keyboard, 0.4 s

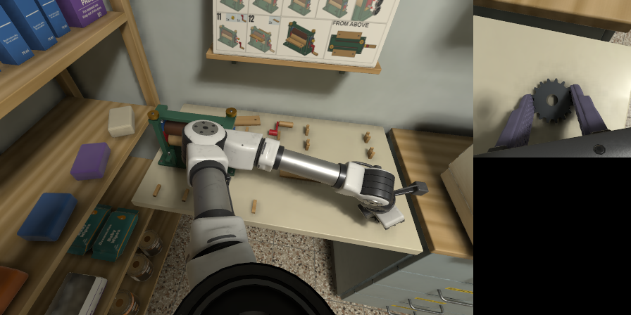R 399 588 297, 53 83 16, 29 0 -96, 44. Base. Head 10 50. Camera 604, 0 76 65, 100 0 0

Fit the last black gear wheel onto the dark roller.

> a35 r32 w19 i2 e1 j9 x10
